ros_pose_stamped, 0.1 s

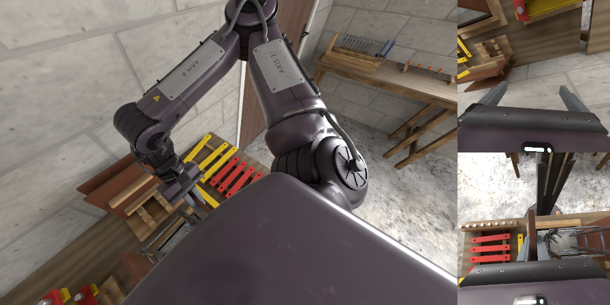R 267 -115 301, -50 0 -87, -1 100 1, 12. L 543 286 434, 24 -9 -97, 34 94 0, 110. Base. Camera 103 -56 755, 38 -46 -80, -77 -64 0
right_pose: {position: {x: 0.2667, y: -0.1150, z: 0.3009}, orientation: {x: 0.003, y: -0.966, z: -0.002, w: 0.259}}
right_gripper: {position: 0.0119}
left_pose: {position: {x: 0.5432, y: 0.2858, z: 0.4343}, orientation: {x: 0.172, y: 0.977, z: -0.023, w: 0.127}}
left_gripper: {position: 0.1100}
base: {forward: 0.0000, left: 0.0000, turn_left: 0.000}

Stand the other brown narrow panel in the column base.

right_pose: {position: {x: 0.2655, y: -0.1122, z: 0.2963}, orientation: {x: 0.003, y: -0.967, z: 0.002, w: 0.256}}
right_gripper: {position: 0.0000}
left_pose: {position: {x: 0.5430, y: 0.2858, z: 0.4344}, orientation: {x: 0.172, y: 0.977, z: -0.022, w: 0.126}}
base: {forward: -0.0001, left: 0.0000, turn_left: 0.000}
